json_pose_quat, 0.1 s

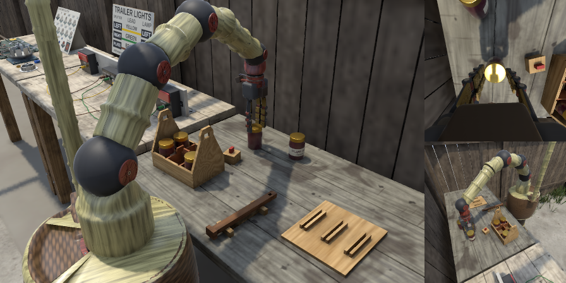R 623 476 100, 1 0 -100, -92 -40 -1, 53. Camera 14 -703 767, 30 82 -49, 93 -37 -5
{"arm": {"position": [0.623, 0.476, 0.100], "rotation": [0.001, -0.835, 0.550, -0.003], "gripper": 0.053}}

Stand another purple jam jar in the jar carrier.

{"arm": {"position": [0.623, 0.476, 0.109], "rotation": [-0.001, -0.835, 0.550, -0.004], "gripper": 0.044}}
